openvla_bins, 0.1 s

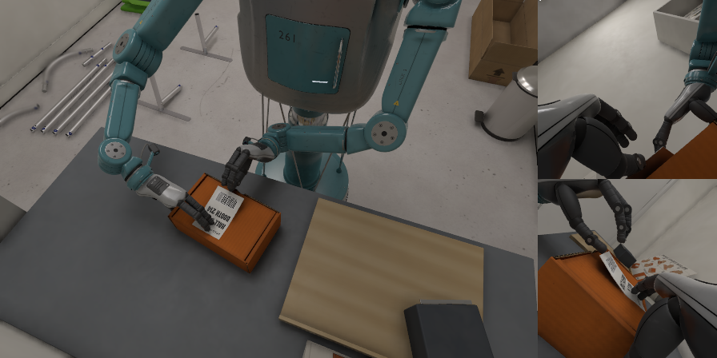R -192 94 757, 33 69 64, 78 19 -60, 96, tips 15 -22 117, 21 117 118, 4 118 119. L -93 11 732, -49 85 -19, 17 31 94, 21, tips 15 -28 124, 21 -63 126, 4 -64 125. Base. Camera 1499, -3 -53 -85

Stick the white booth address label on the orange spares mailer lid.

128 128 128 128 128 128 255 128 128 128 128 128 128 128 128 128 130 125 128 128 128 128 49 128 126 128 128 128 128 128 128 128 128 128 128
